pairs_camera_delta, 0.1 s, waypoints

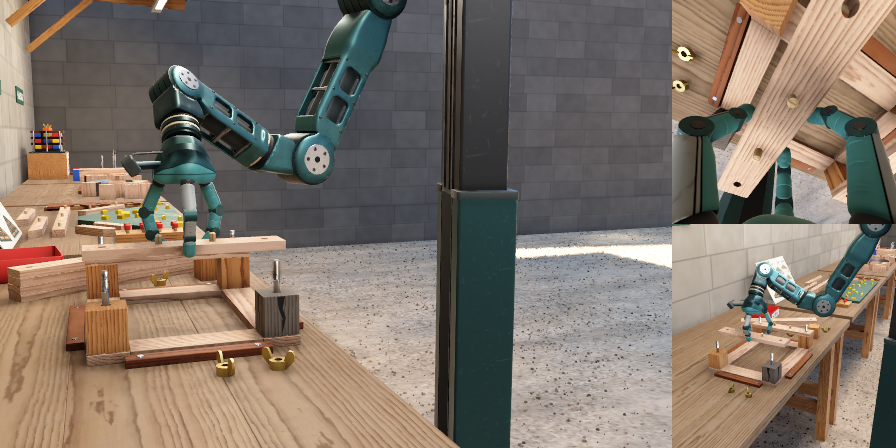R -230 29 1079, 0 99 12, -32 -11 94, 64, tips 0 -46 153, 32 19 152, -33 19 152. Base. Camera 306, 0 -99 -13

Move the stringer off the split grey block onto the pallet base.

position x=+0 y=+48 z=+16 rotation rx=+0.6 ry=+0.0 rz=+0.1 grip=-15 thumb thumb_x=+0 thumb_y=+17 thumb_z=-3 index index_x=-5 index_y=-10 index_z=-2 middle middle_x=+5 middle_y=-10 middle_z=-2 | base forward=+0 left=+0 turn_left=+0.0
